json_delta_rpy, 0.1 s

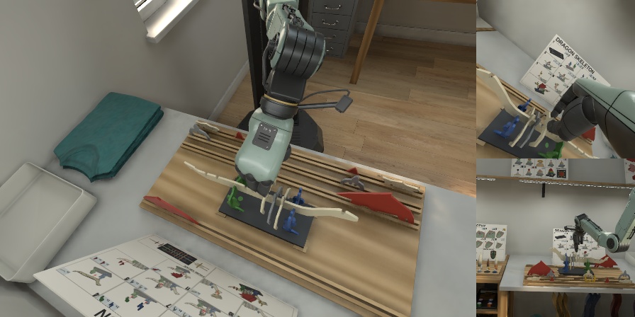R 709 -2 187, 1 -8 -100, 91 -42 4, 0, tips 20 42 148, 22 69 150, 8 54 76, -13 51 67. Base. Camera 936 26 656, -52 -17 -84, -10 99 -14

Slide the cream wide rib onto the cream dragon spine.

{}
